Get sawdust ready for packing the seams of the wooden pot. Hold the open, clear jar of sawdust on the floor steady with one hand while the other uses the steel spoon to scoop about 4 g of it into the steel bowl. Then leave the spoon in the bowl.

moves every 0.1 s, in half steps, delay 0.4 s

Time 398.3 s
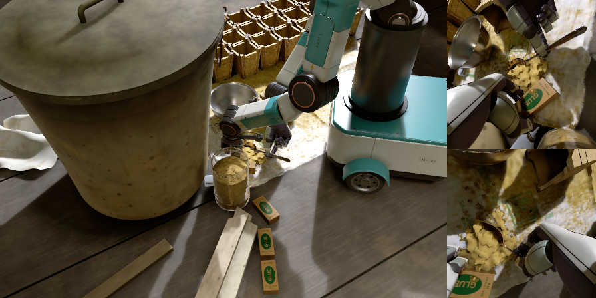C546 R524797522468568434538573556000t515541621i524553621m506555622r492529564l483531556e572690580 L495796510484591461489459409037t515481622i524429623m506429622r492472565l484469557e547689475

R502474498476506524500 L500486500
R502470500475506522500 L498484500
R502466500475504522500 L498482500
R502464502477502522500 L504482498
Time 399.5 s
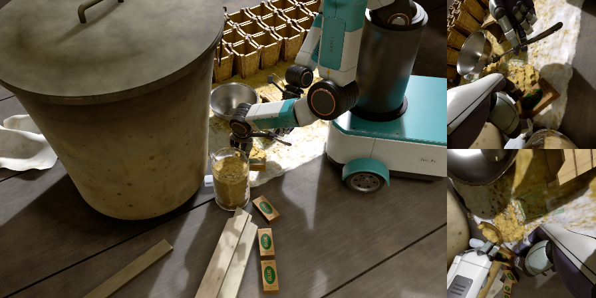C546 R525779526450517415505599517000t515541621i524553621m506555622r492529564l483531556e585689606 L503790507485592464491463408037t515480622i524429623m506429622r492472565l484469557e557687466

R492464444498488500500e489508481 L540490415512494499500
R490466445498490500500e483506479 L528492408508496499500e504456440
R492466440498488500500 L523494404506498500500e500456446
R490466441500488500500 L523494406506498500500e501460454
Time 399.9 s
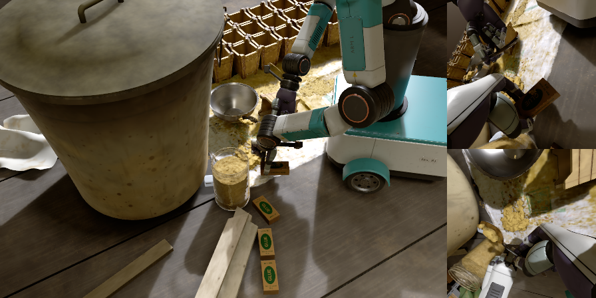C546 R526766524462512408498599513000t515541621i524553621m506555622r492529564l483531556e583686617 L522784495488597478499477403037t515481622i524429623m506429622r492472565l484469557e572679451

R490466441500490498500 L520494412506496500500
R492468438498490496500 L517494425506496500500
R489468437495490490500 L512496447504498502500
R485470435495492484500 L508498467
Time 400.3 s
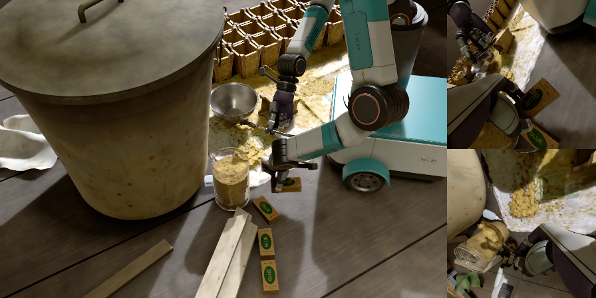C546 R524759512471511405497599512000t515541621i524553621m506555622r492529564l483531556e579687612 L529783475489598483502483401036t515481622i524429623m506429622r492472565l484469557e574669437

R485472433494496478500e451502457 L503500484502498500500
R485474431494498472500e448500452
R483474431494500468500e450498445
R483476433494500468500
